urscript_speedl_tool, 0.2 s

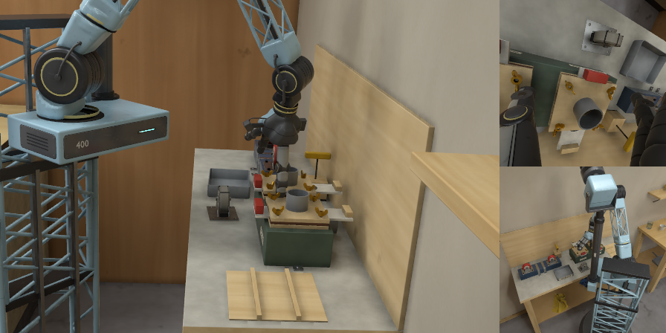R 89 500 1603, -11 94 32, -29 -34 89, 152, tips 0 -89 178, 30 125 157, 0 91 178, -30 122 159. Camera 672, 2 30 95, 100 -6 0

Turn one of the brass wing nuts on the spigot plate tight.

speedl(in_tool([0.101, -0.084, -0.033, 0.00, 0.07, -0.17]), a=5)
rq_move(0)
set_thumb([0.000, -0.005, -0.003])
set_index([0.000, 0.000, 0.000])
set_middle([0.000, 0.000, 0.000])
set_ring([0.000, 0.000, 0.000])
